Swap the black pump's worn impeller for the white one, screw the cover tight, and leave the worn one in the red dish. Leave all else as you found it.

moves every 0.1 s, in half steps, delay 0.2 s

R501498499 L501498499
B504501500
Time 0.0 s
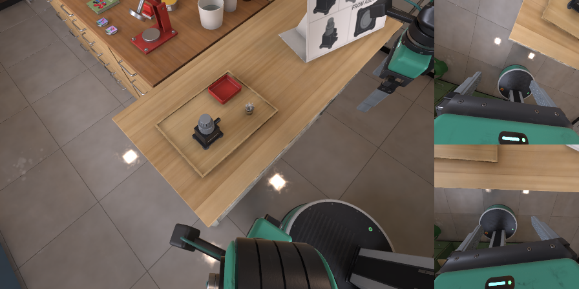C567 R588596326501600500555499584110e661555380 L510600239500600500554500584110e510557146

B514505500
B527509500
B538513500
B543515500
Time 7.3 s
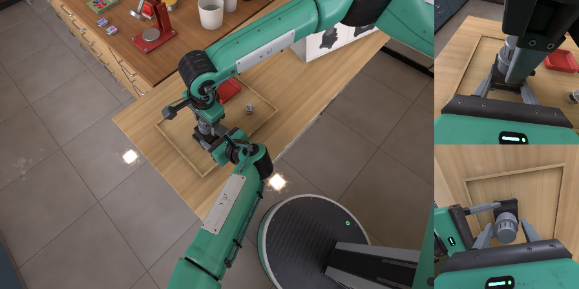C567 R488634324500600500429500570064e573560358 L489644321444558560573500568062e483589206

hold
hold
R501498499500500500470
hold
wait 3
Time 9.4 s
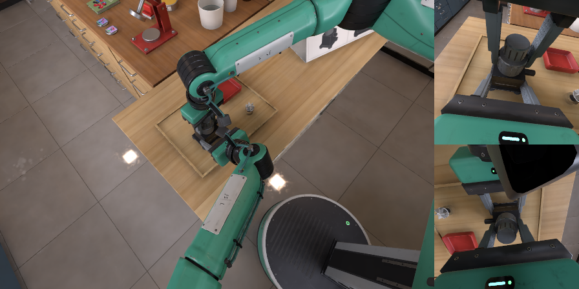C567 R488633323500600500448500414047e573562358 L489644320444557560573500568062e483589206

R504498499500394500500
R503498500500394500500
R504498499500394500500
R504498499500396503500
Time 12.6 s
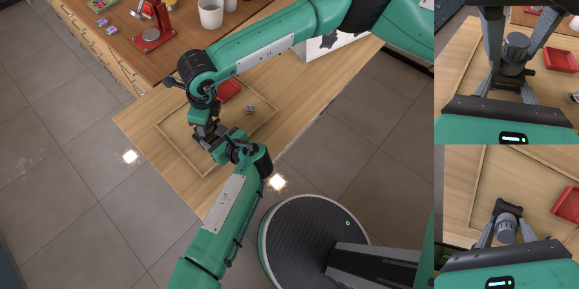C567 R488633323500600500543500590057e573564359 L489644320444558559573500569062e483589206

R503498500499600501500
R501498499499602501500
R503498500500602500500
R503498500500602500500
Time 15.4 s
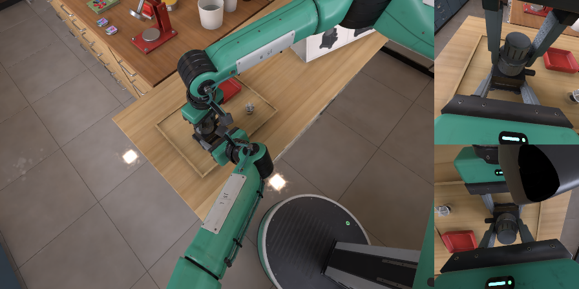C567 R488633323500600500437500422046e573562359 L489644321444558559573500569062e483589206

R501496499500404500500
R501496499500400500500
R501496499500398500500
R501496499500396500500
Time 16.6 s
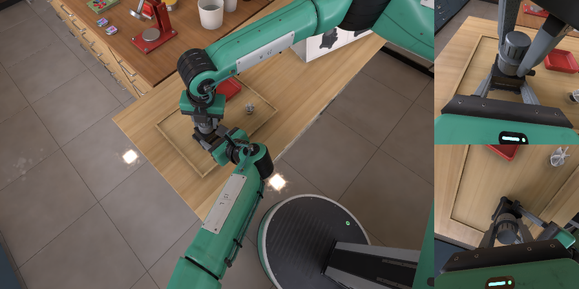C567 R488632324500600500600500496046e573563359 L489644321444557560573500569062e483589206

R503496497501398501500
R503496497501398501500
R503498497500396500500
R503498497500396500500
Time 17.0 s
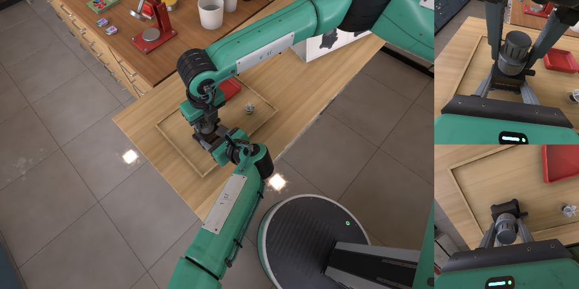C567 R488632324500600501566500575046e573564359 L489644321443557560573500569062e483589206

R503496497500400500500
R504496499500422500500
R504496499499446501500
R503494500499472501500
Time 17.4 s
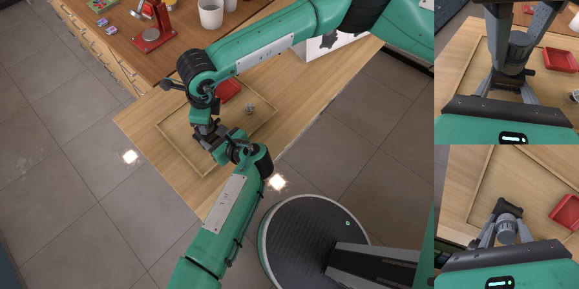C567 R488632323500600501501499600046e573565359 L489644321444557559573500569062e483589206

R503494500
hold
R501496499
hold
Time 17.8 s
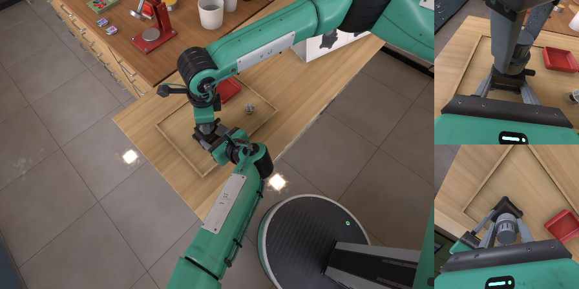C567 R488631323500600500489500599046e574564359 L489644321444558559573500569062e483589206

hold
R503476500e496484498
R501456501
R498450513500508500500
R492456527500518500500
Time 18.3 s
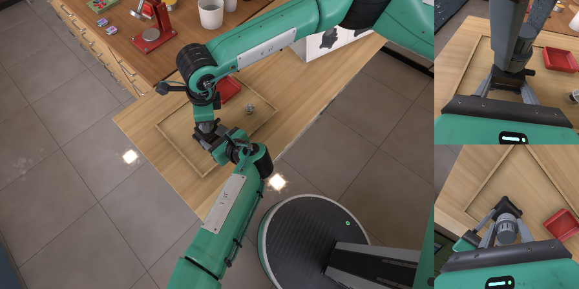C567 R488626324500600500489500599046e574561359 L489644321444558559573500569062e483589206

R485476540500528500500
R482500549500534500500
R482512552500536500500
R482518549500534500500
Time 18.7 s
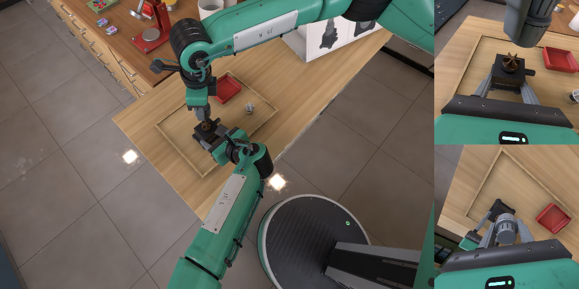C567 R485622332500600500509500600046e574559359 L489644321444558559573500569062e483589206

R485538540501534501500
R490560531501534501500
R495574515501530501500
R500576506500522500500
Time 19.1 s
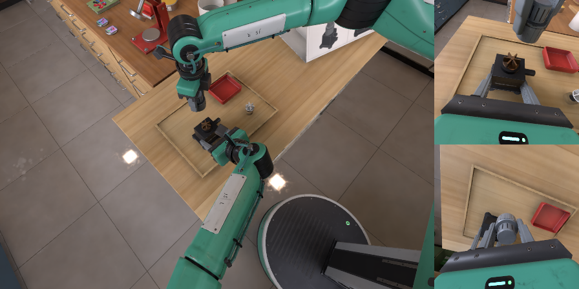C567 R482628341500600500532500595046e573562358 L489644321444558559573500569062e483589206

R501558501500514500500
R501536499501510501500
R503516497
hold
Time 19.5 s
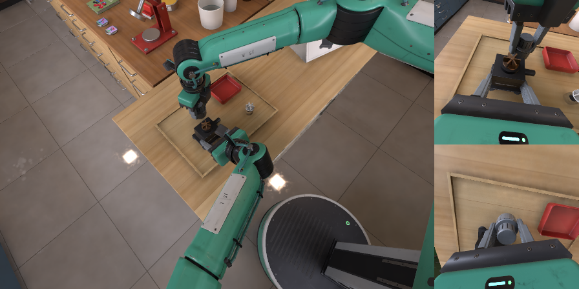C567 R481644342500600500547500588046e572571356 L489644321444558559573500569062e483589206

hold
hold
R501504499
R501512499499502499500
R501516499
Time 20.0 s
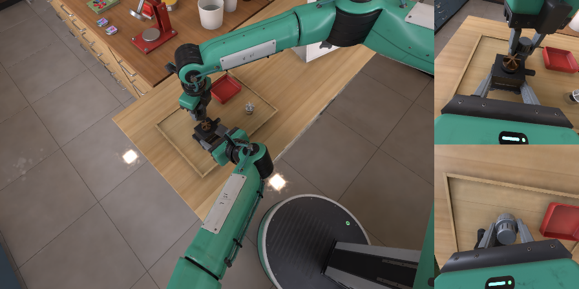C567 R481645342500600500547500588046e572572356 L489644321444558559573500569062e483589206

R501512499
R501506499
hold
hold
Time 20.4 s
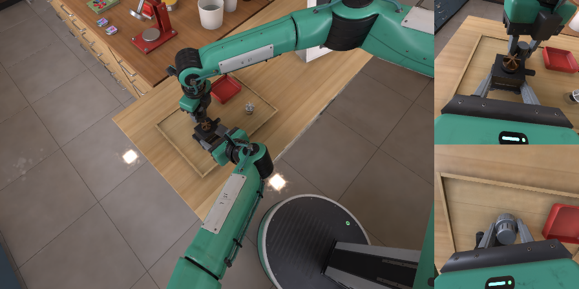C567 R481648342500600500548500588046e571573355 L489644321444558559573500569062e483589206

R501500499500500500516
hold
R503498500
hold
R503488500500504503500
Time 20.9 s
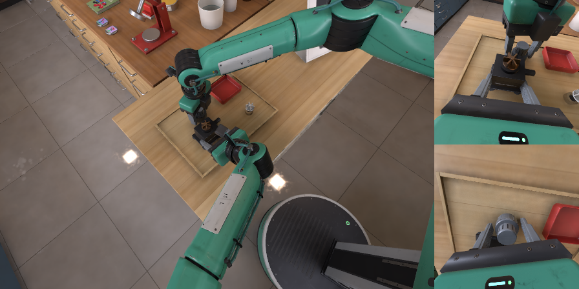C567 R481648342501600500548500588062e571574355 L489644321444558559573500569062e483589206

R501474499501510501500
R501456499500518500500
R502442496500526500500
R503434497500532500500
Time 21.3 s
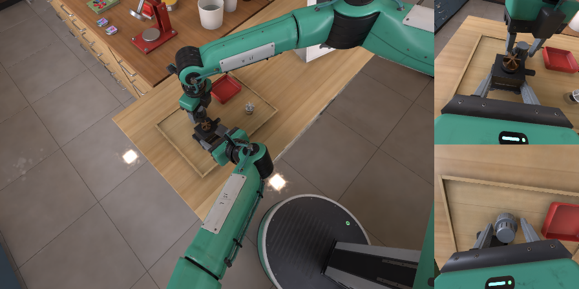C567 R481645342500600500552500585062e572571356 L489644321444558559573500569062e483589206

R504432496500534500500
R508442490499532499497
R509454483499532499500
R511468474500534500496
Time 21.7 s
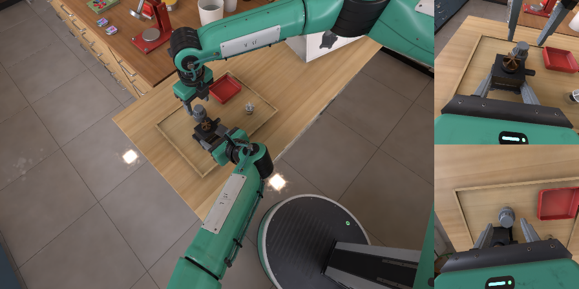C567 R481631342500600500571500570061e573564358 L489644321444558559573500569062e483589206

R514480465500534500500
R519486458500532500496
R519492456500532500500e497488497
R518498454500532500496
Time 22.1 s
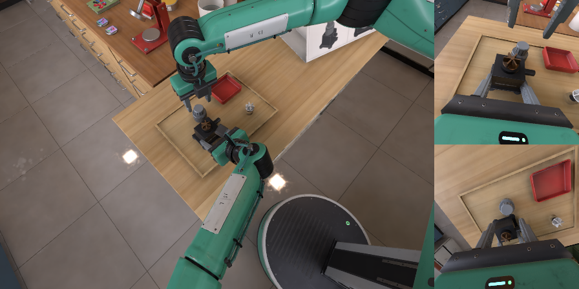C567 R484625335500600500587500549051e574561359 L489644321444558559573500569062e483589206

R518502457500528500500
R516500464499522501500
R512500475497516500500
R506500486499508499500
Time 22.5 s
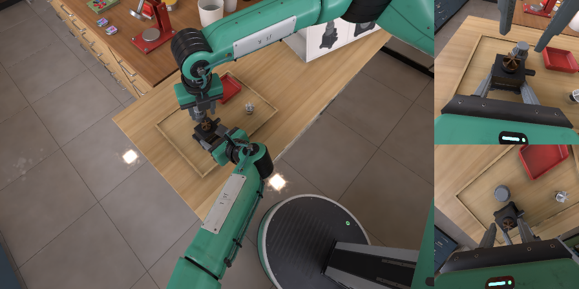C567 R487625327500600501595500530047e574559359 L489644321444558559573500569062e483589206

R503500494500502500500
hold
hold
hold
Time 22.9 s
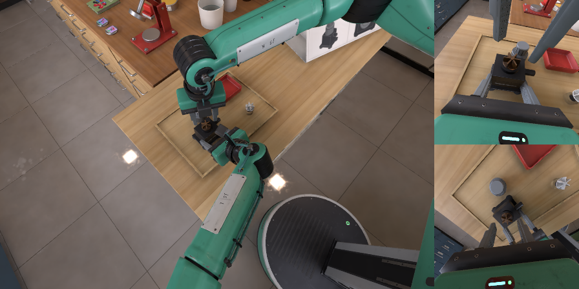C567 R488625324500600500597500523047e574559359 L489644321444558559573500569062e483589206

R503518497500500500497
R503536497
R501536499
R501526499
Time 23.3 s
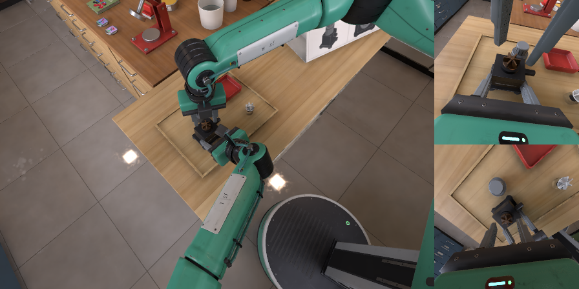C567 R488629323500600500597500523044e573561359 L489644321444558559573500569062e483589206

R503512497
hold
hold
R503498500500500500469
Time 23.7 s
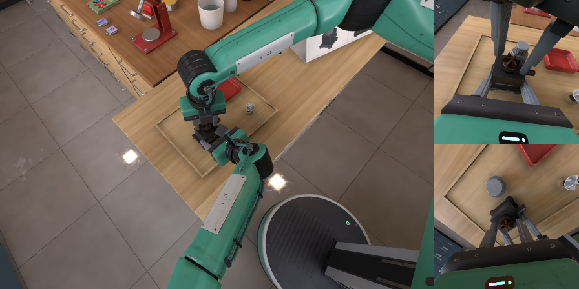C567 R488633323500600500597500523044e573563359 L489644321444558559573500569062e483589206

hold
hold
hold
hold
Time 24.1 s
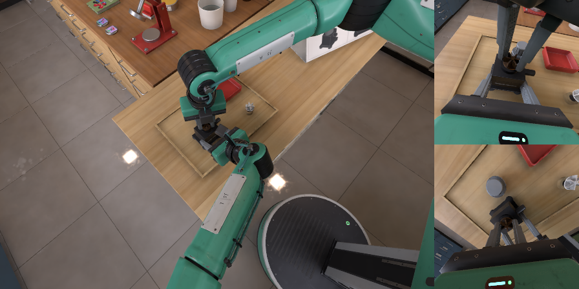C567 R488633323500600500597500523026e573563359 L489644321444558559573500569062e483589206

hold
R501482499
R501462499
R501452499
R503452503
R509456524
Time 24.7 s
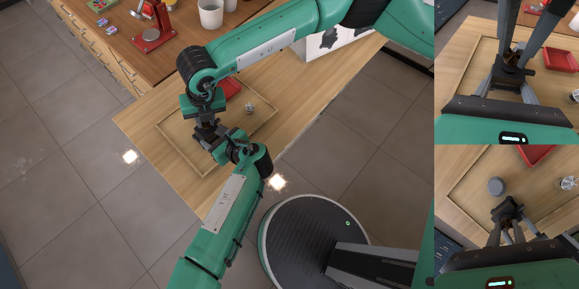C567 R488628323500600500597500523026e574560359 L489644321444558559573500569062e483589206

R518460549
R526480573
R531500591
R532510598
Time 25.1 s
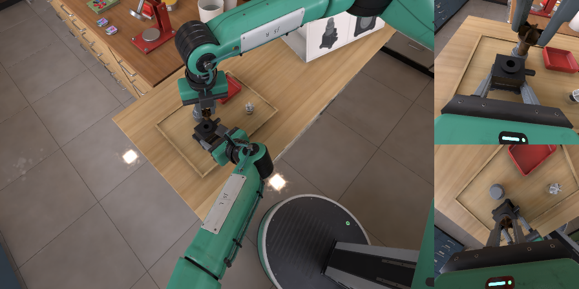C567 R491619331500600500597500523026e579556364 L489644321444558559573500569062e483589206

R531510596
R532508595
R533512592
R527524581
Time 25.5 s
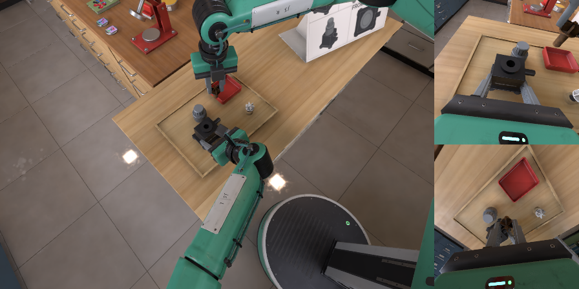C567 R497621352500600499597500523026e590558372 L489644321444558559573500569062e483589206

R521536562e518514511
R513538535
R505530512
R501516499
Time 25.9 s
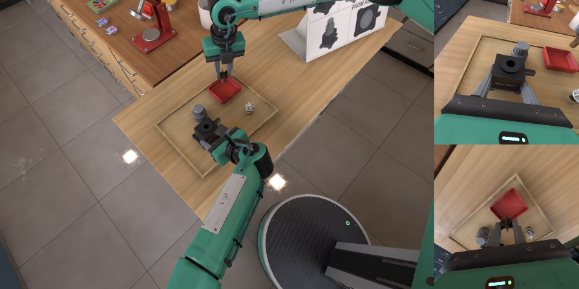C567 R503628369500600499597500523026e595561375 L489644321444558559573500569062e483589206

hold
hold
hold
hold
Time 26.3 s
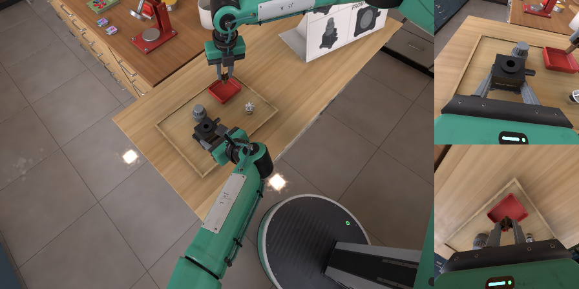C567 R503631369500600500597500523026e595562375 L489644321444558559573500569062e483589206

hold
hold
hold
R500496497
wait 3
R503520497
R503542497
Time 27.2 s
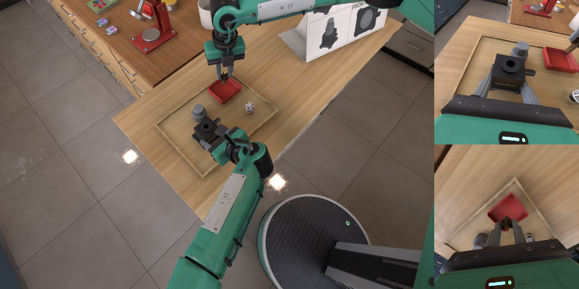C567 R503631369500600500597500523026e595562375 L489644321444558559573500569062e483589206

R501544499
R500532500
R501522499
R503514497
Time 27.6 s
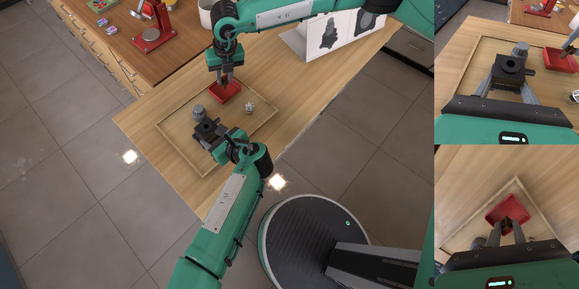C567 R503639369500600499597500523026e594567375 L489644321444558559573500569062e483589206

hold
hold
hold
hold
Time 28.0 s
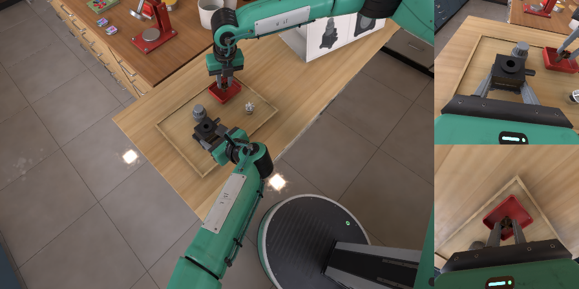C567 R503642369500600500597500523026e594568375 L489644321444558559573500569062e483589206

R500500497500502500518
hold
hold
hold
R501494499
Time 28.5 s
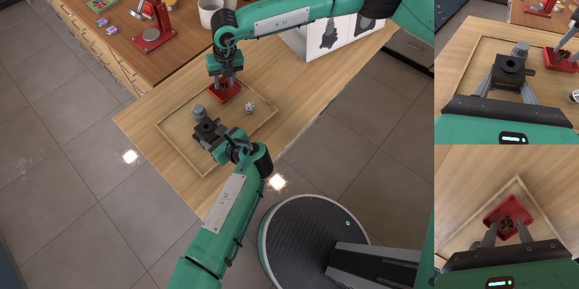C567 R503642369500600500597500522044e594568374 L489644321444558559573500569062e483589206

R501476499
R504458496
R519450482
R538454465
R558476447
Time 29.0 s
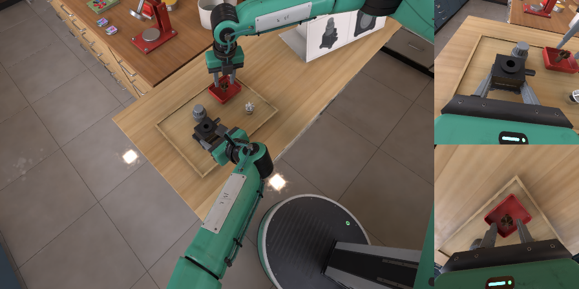C567 R503638369500600500597500522044e594566375 L489644321444558559573500569062e483589206

R569496437500498500500
R570508434
R562510441e529498514
R544508457
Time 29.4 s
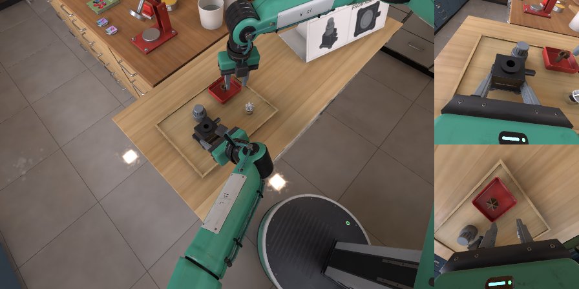C567 R516633357499600500597501523044e606562381 L489644321444558559573500569062e483589206

R530504470
R515502487
R506500495
hold
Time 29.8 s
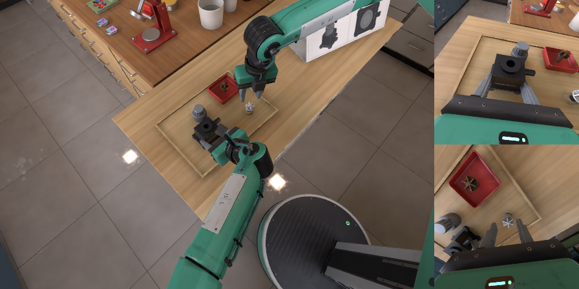C567 R525635349499600500597501523044e610562382 L489644321444558559573500569062e483589206

hold
R500510494
R501522489
R501530489
R500530492
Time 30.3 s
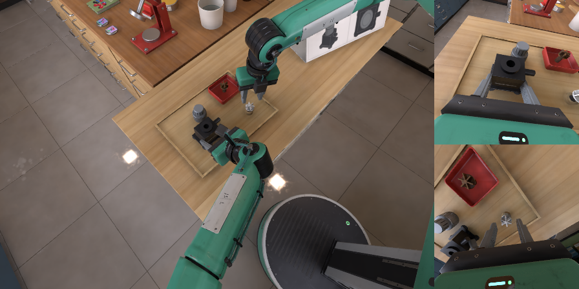C567 R525636348500600500597500523044e609563382 L489644321444558559573500569062e483589206

R500522494
R502514496
R501506499
R501500499
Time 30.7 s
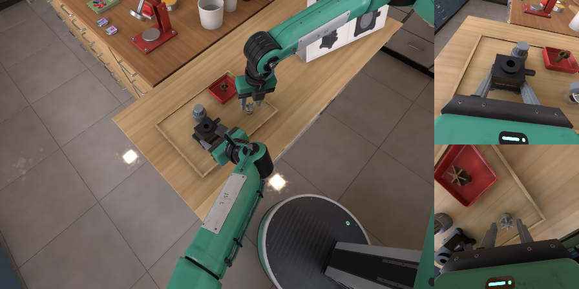C567 R525642347500600500597500523044e608566382 L489644321444558559573500569062e483589206

hold
R501498499500502500469
hold
hold
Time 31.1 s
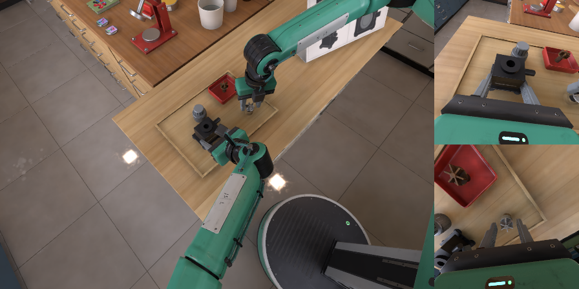C567 R525643347500600500597500523044e608566382 L489644321444558559573500569062e483589206

hold
hold
hold
R500480497
R500460497
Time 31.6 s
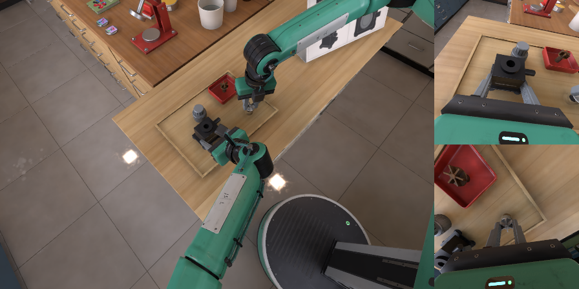C567 R525643347500600500597500522026e608566382 L489644321444558559573500569062e483589206

R497442494
R488436490
R466434474
R444442462e435472470
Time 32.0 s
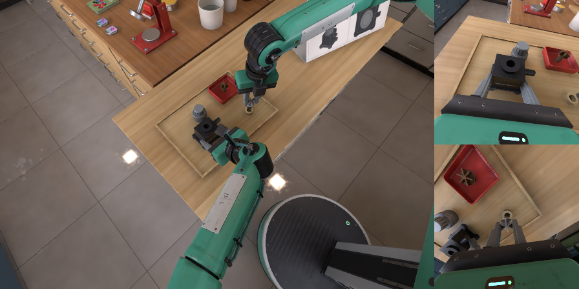C567 R523632346500600500597500522026e608562381 L489644321444558559573500569062e483589206

R429456451
R425472447
R423486446
R422496447
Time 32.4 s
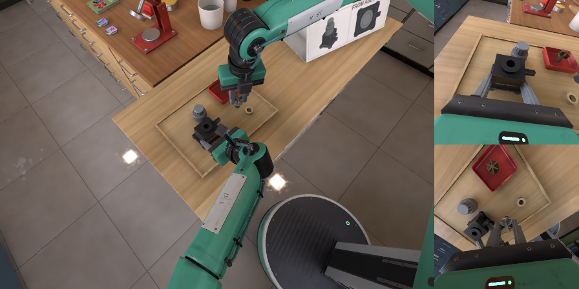C567 R508622336500600500597500522026e593557374 L489644321444558559573500569062e483589206

R427504450
R438510456
R456508470
R473504482
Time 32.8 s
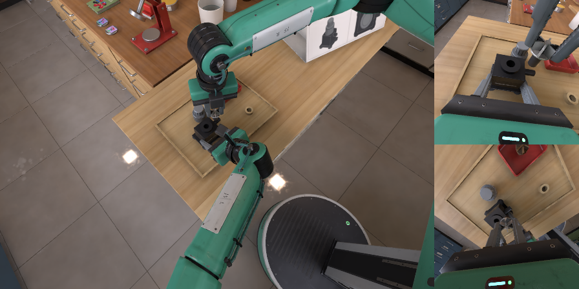C567 R492623326501600500597499522026e577559362 L489644321444558559573500569062e483589206

R489500491
hold
hold
hold
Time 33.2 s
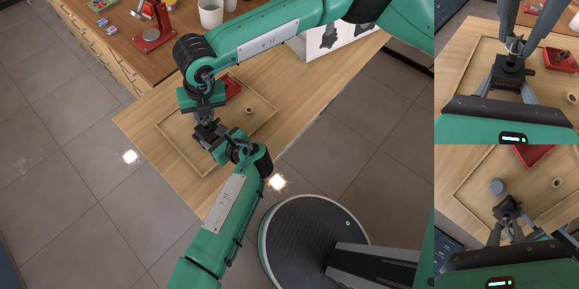C567 R488624323500600500597500522026e574559359 L489644321444558559573500569062e483589206

hold
R503500500
hold
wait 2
R501500499
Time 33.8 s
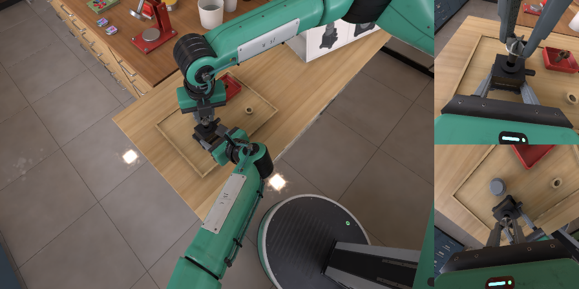C567 R488624324500600500597500522026e574559359 L489644321444558559573500569062e483589206

R503504500
R503508500
R503508500
R501508499
R501508499
